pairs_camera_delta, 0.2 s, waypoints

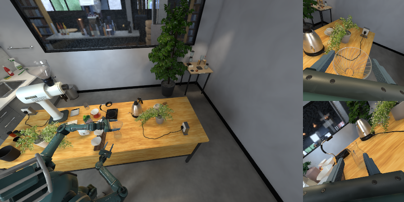R -429 444 1148, 18 -64 75, 91 39 12, 50. L -324 224 1057, 83 3 56, 41 65 -64, 96. Base. Camera 1274, 0 -71 -70

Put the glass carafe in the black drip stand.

R: position x=-8 y=+2 z=+11 rotation rx=-3.3 ry=+8.2 rz=-10.3 | L: position x=+0 y=+0 z=+0 grip=-8
